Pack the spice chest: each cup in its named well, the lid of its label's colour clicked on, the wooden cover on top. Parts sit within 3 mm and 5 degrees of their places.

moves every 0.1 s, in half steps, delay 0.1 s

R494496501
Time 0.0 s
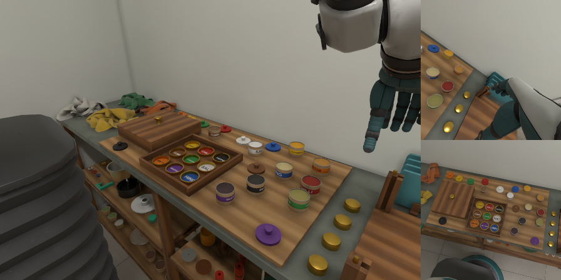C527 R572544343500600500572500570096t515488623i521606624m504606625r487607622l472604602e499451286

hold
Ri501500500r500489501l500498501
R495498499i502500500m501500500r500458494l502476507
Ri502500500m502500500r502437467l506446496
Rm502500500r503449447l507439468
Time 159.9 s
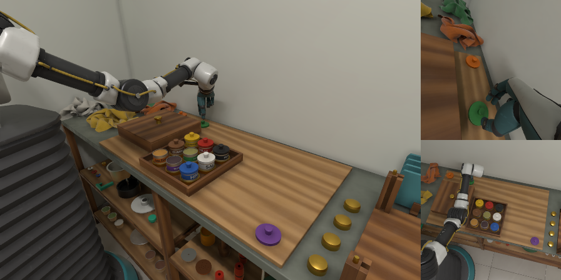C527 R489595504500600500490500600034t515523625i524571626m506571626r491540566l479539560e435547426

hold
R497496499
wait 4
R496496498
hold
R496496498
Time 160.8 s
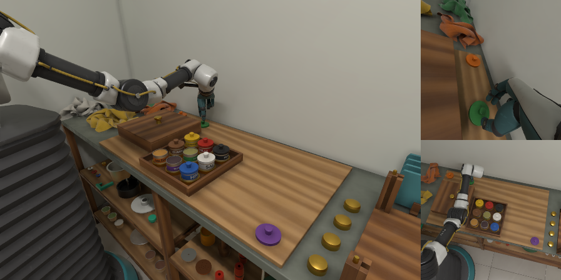C527 R489595504500600500490500600034t515523625i524571626m506571626r491540566l479539560e435547426

hold
hold
R496510498t500506500i500494500m500495500
R496524498
R496528498t500506500i500494500m500494500
R497520499t500505500i500494500m500494500
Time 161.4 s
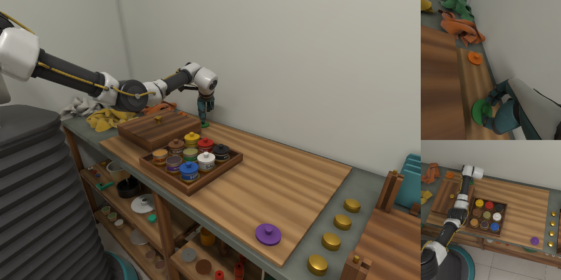C527 R489600503500600500490500600023t515528625i524565626m506566626r491540566l479539560e435547426

R497510499t500505500i500494500m500494500
R497502499t500505500i500494500m500494500
Rt500505500i500493500m500494500
Ri500499499m500494499
Rt501504499i500496499m500498499
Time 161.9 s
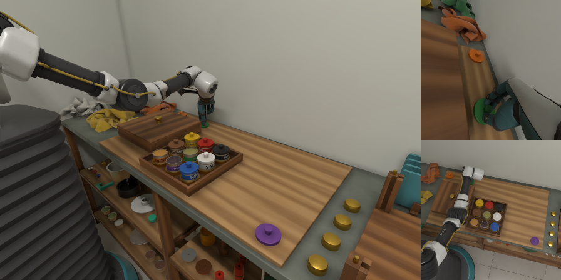C527 R489602503500600500490500600012t515532625i524560626m506558626r491540566l479539560e435547426

Rt501511497i499494498m500497498r499500499l500500499
Rt502516495i498491497m500495497r499500497l501500497
Rt502517494i498491497m499494497
Rr500500497
Rr500500497l501500498
R496494498l500500498
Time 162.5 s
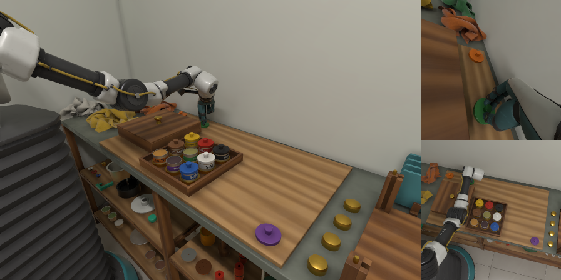C527 R489602503500600500490500600009t514534624i524559626m506558625r490540562l479539557e435547426

R496480498r500500497l500500498
R495458496i498490496r500501497l500500498
R496434486500496500500
R494424469500492500500r500501498l500501498
R493422444500484500500
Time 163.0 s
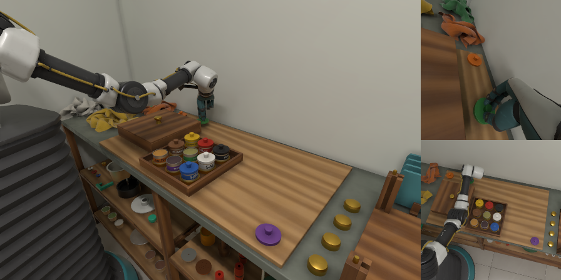C527 R488593501500600500488500599009t514534624i524559626m505558625r490541558l479540553e436549422

R490434423500476500500
R490448407500472500500r500501499l500501499
R488464396498468501500
R488480391498466501500
R488490391499466503500r500501499l500501499
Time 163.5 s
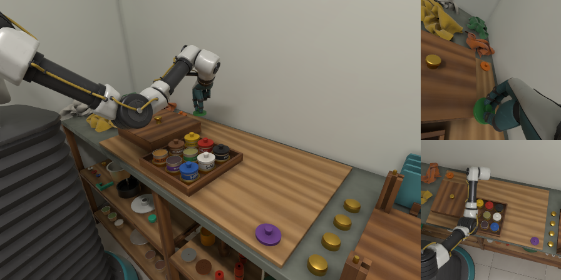C527 R486579479501600500466500594009t514534624i524559626m505558625r490542557l478541552e445555400

R488494391499466503500
R488496391500466500500
R487498390500466500500
R487500390499466503500
R489500389499466503500
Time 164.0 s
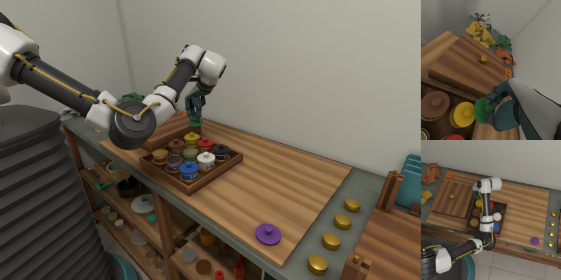C527 R483579450501600500439501579009t514534624i524559626m505558625r490542556l478542551e454547369

R488502391501468502500
R490504407501472502500
R491508424500478500500
R494510450500484500500
R496510470498490501500t504515495r499501500
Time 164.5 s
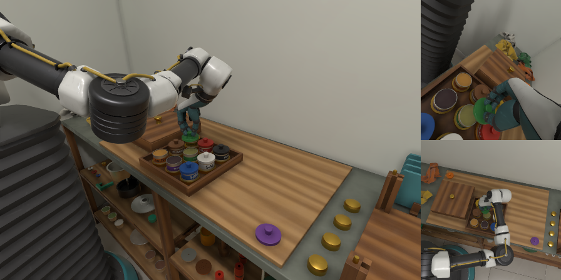C527 R480581426501600500421501561009t514534624i524559626m505558625r490542556l478542551e459525347

R499506487
hold
hold
hold
R497498499
R497500499
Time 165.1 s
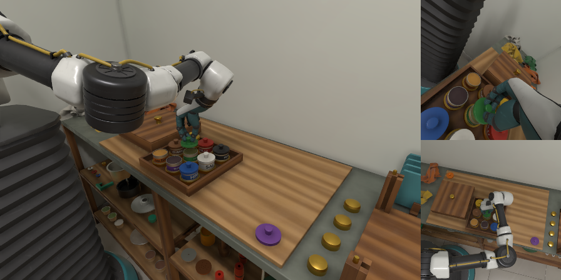C527 R480583423500600500419500559009t515534624i525559626m505557625r489543556l478542551e459524347

R498516501
R499530503
R498532504
R498524501
R497518499t502515495i497489496m501495498
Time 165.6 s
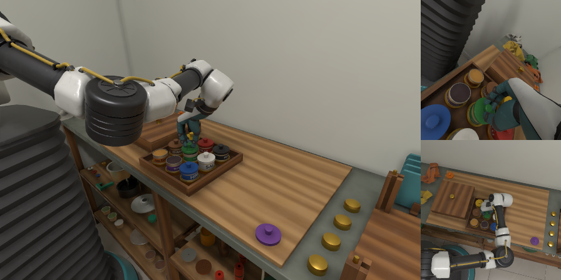C527 R481590424500600500419500559009t515534624i525559626m505557625r489543556l478542551e457532348

R497514499
R498514501
R498522501
R498528501i498491497
R500532500
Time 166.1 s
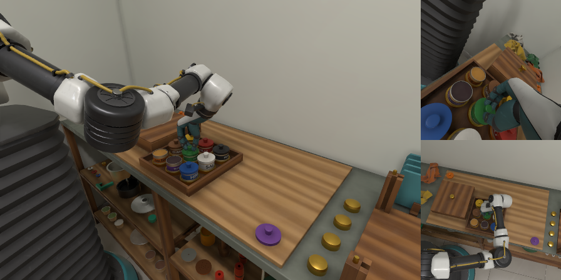C527 R480591424501600500419501558009t515533624i524558625m507557625r489543556l478542551e456535350

R500532500501500502500
R502500503500500500500
hold
hold
hold
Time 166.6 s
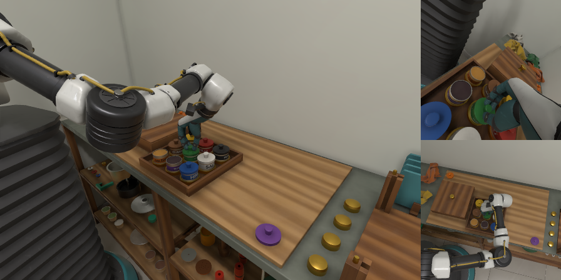C527 R481591424500600500419500558009t515534624i524559626m507557625r489543556l478542551e456535350

hold
R498500501
R498498501
hold
hold
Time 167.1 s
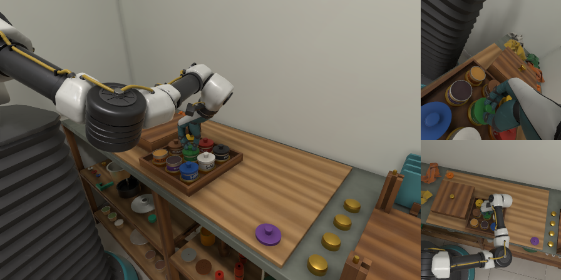C527 R481591424501600500419501558010t515533624i524559626m507557625r489543556l478542551e456534349

R497496502500500500500
R497494502
R497488502
hold
R497492499
R497496499501500502500
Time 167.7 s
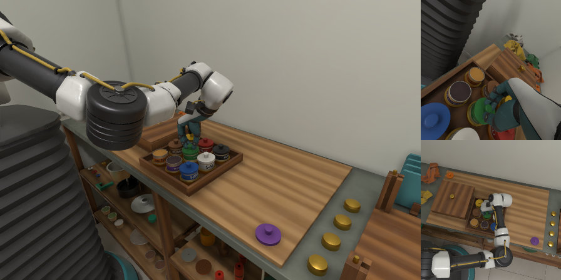C527 R481590424500600500419501558010t515534624i524559626m507557625r489543556l478542551e456533349

hold
hold
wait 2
R497500499t501509497i499494498m499497498
R497504499t500502500i500499500m500499500
R498504501t500498500i500502500m500502500
